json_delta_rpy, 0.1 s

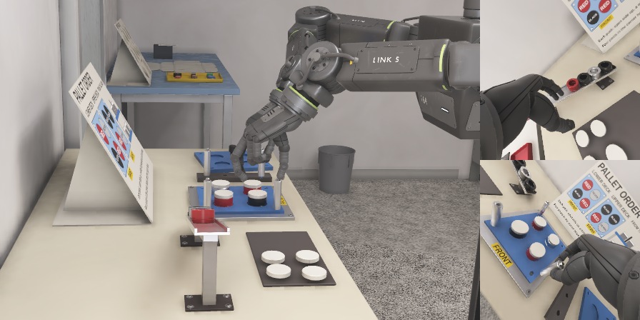R 481 -100 90, 0 0 -100, 96 28 0, 4, tips 13 27 104, 14 51 105, 6 37 53, -8 34 48, -18 35 43. L 542 307 166, 0 0 -100, -100 0 0, 49, tips 12 -8 105, 20 -70 105, 5 -70 105, -8 -34 55, -18 -33 50. Camera 706 1355 476, -12 -96 -26, -99 11 3

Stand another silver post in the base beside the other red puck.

{"right": {"position": {"x": -1.5, "y": 2.4, "z": -0.5}, "rotation": {"roll": 0.2, "pitch": 0.0, "yaw": -0.1}, "grip": 0.00}}
